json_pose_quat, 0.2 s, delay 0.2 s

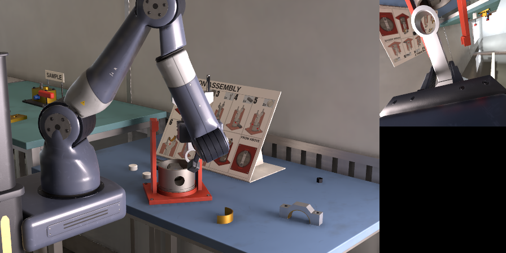R 377 -112 239, 57 82 0, -82 57 0, 34. Base. Camera -744 -1193 624, 69 68 -25, 70 -72 0
{"arm": {"position": [0.377, -0.112, 0.239], "rotation": [0.625, -0.329, 0.627, 0.330], "gripper": 0.034}, "base": [0.000, 0.000, 0.000]}

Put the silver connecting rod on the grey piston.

{"arm": {"position": [0.377, -0.113, 0.240], "rotation": [0.626, -0.328, 0.626, 0.331], "gripper": 0.000}, "base": [-0.010, 0.021, 0.000]}
